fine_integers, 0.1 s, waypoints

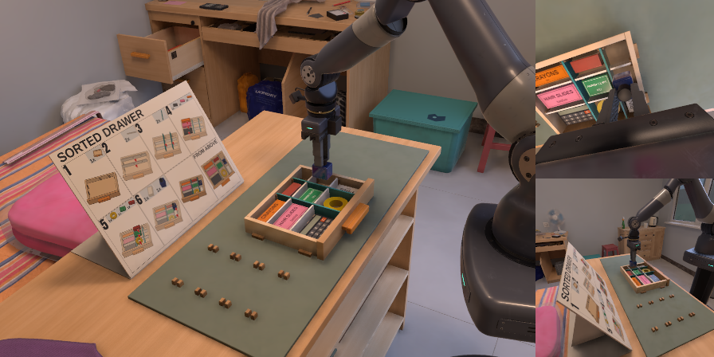R 489 -271 105, 0 0 -100, -29 -96 0, 23. Base. Camera 284 801 741, 26 -81 -53, -96 -26 -7
48853,-27101,10489,-31078,4564,31,2278,0,0,0

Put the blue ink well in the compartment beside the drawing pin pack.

48839,-27061,9926,-31023,4559,52,1692,-15,4,0
